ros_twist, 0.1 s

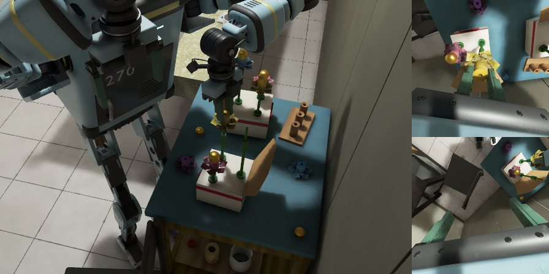R 395 -174 559, 0 0 -100, 0 100 0, 110. L 358 111 284, 15 2 -99, -16 99 0, 27. Base. Camera 918 -437 1055, -51 44 -74, 64 77 1

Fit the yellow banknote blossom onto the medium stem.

right_twist: {linear: {x: 0.000, y: 0.000, z: 0.000}, angular: {x: 0.00, y: 0.00, z: 0.00}}
right_gripper: {position: 0.110}
left_twist: {linear: {x: -0.008, y: -0.001, z: -0.108}, angular: {x: 0.00, y: 0.00, z: 0.00}}
left_gripper: {position: 0.024}
cmd_vel: {linear: {x: 0.000, y: 0.000}, angular: {z: 0.00}}
